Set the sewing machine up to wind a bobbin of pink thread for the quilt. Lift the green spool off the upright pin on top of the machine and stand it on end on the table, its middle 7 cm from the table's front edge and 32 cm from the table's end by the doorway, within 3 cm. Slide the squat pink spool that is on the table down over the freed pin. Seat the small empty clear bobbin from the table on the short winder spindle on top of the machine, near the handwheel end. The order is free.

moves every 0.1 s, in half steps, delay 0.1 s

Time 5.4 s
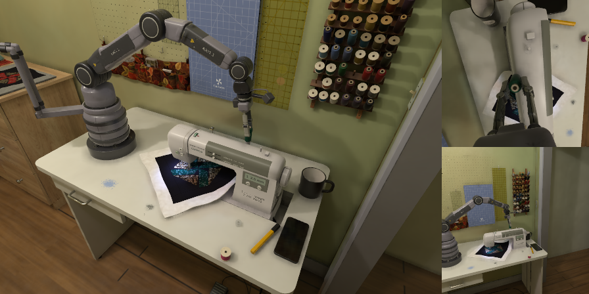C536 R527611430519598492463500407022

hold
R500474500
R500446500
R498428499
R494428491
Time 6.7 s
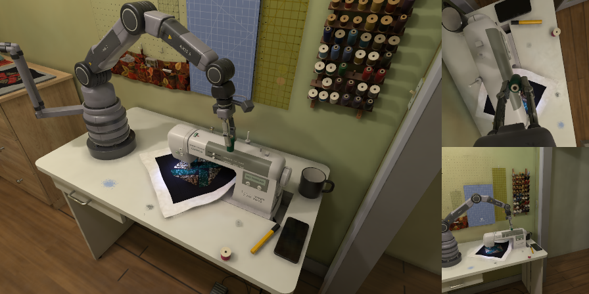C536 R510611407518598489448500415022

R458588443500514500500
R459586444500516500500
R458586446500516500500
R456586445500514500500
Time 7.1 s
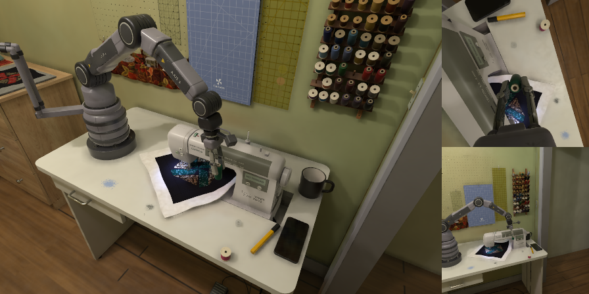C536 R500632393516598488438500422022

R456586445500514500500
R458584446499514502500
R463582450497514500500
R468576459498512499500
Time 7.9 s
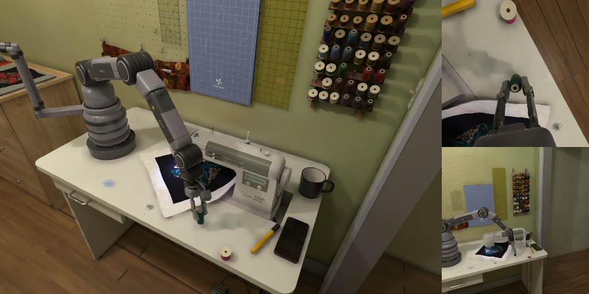C536 R490658380515598485429500430022

hold
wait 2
R502504501
R503506500
R501508498
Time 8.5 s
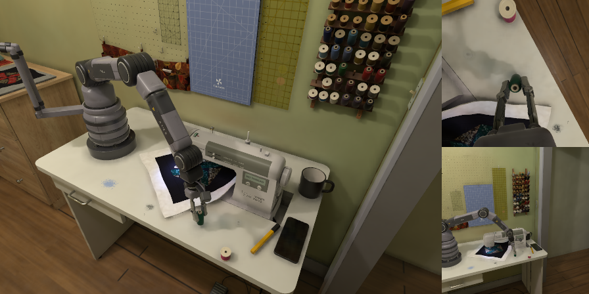C536 R490659381515598485429500430022

R500508500
R500510500
R500508500
R500508500
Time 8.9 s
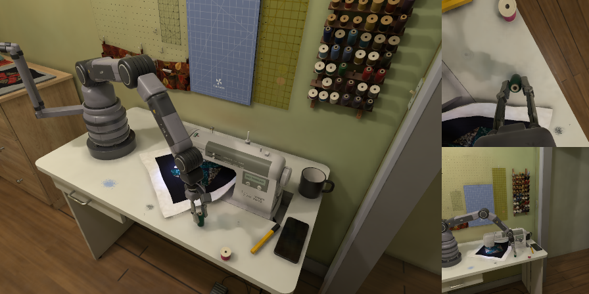C536 R490660380514598485429500430022

R500506500
hold
hold
R500500500500500500520
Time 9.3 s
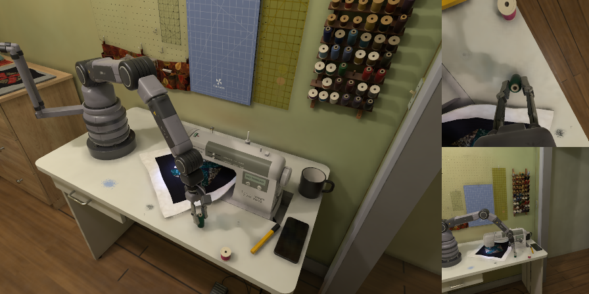C536 R490661380515598485429500430022

hold
hold
hold
hold
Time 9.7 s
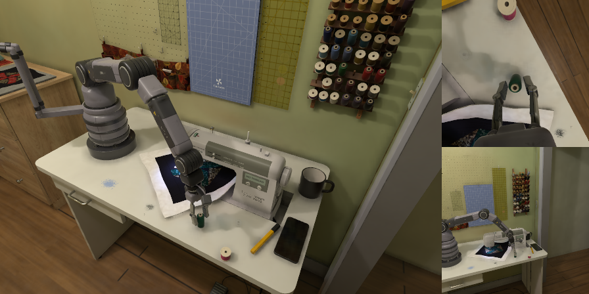C536 R490661380515598485429500430041

hold
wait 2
R500474500
R502450497500498500503
R510448483496492492500
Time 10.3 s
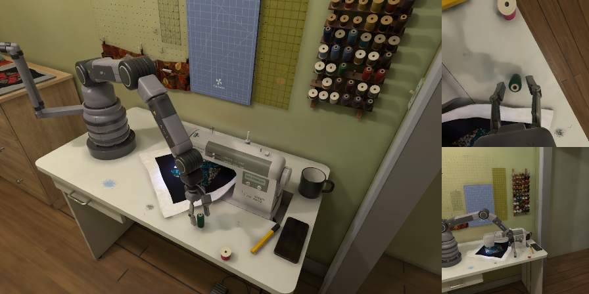C536 R490656380515598485429500429042

R520468467492484484500
R528486456488478479500
R532498451485476476500
R532504451485476476500
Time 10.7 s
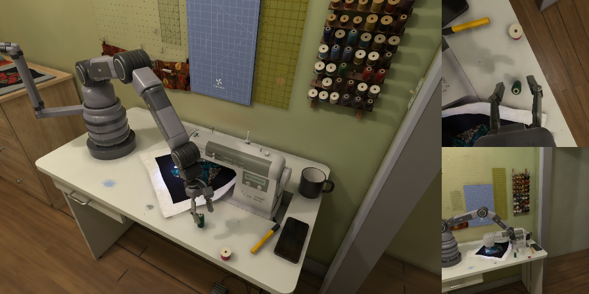C536 R495652372530593481440503420045

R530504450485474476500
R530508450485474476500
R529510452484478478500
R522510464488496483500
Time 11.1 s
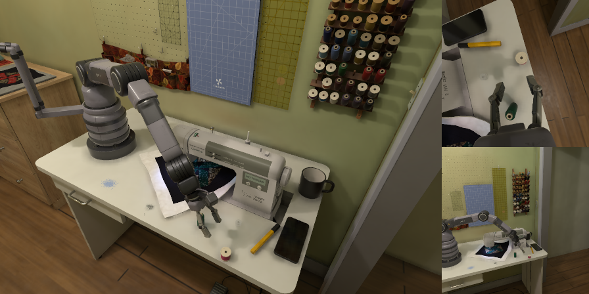C536 R501653362548585478455502411045

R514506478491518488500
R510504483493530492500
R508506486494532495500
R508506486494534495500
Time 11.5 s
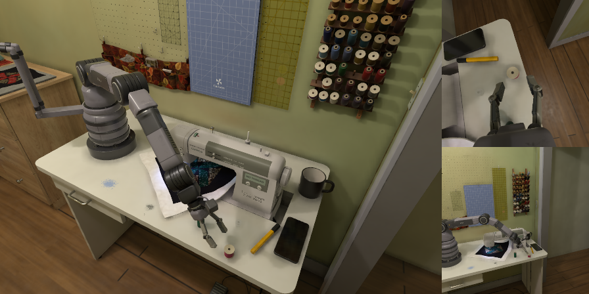C536 R503654358549581467443501418045

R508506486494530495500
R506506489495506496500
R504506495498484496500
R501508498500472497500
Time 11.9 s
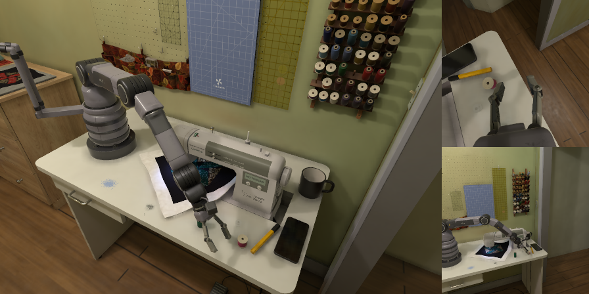C536 R505656355548578460436500423045

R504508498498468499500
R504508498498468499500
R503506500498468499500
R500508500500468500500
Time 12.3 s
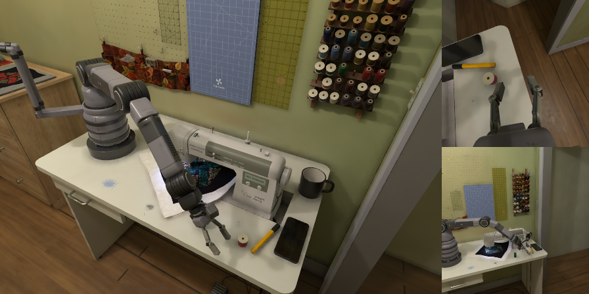C536 R505657355556577469452500412045

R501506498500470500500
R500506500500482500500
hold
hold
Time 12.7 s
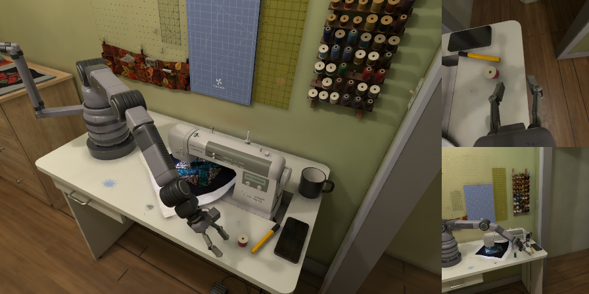C536 R505659355560577479468500405045

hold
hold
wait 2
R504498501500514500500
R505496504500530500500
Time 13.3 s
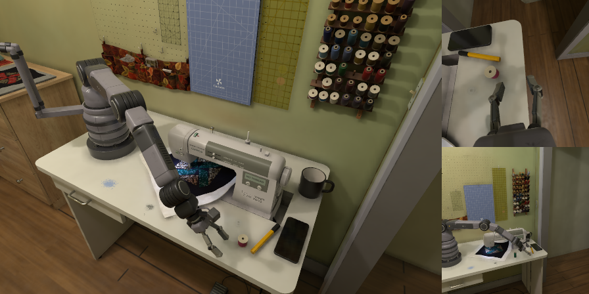C536 R506659355560577477464500407045

R506496505500536500500
R506496505502538501500
R506498505500536503500
R507494508499532502500
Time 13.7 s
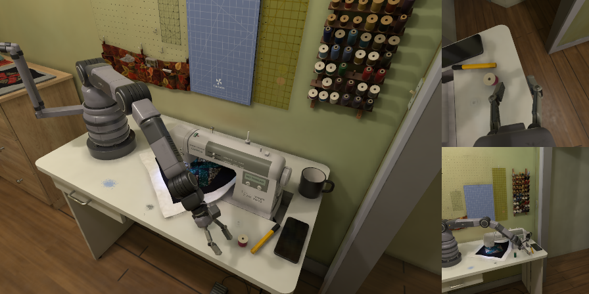C536 R507658356551577462441500419045

R516490515502512501500
R529486524504490501500
R534490528503492502500
R534498531502506504500
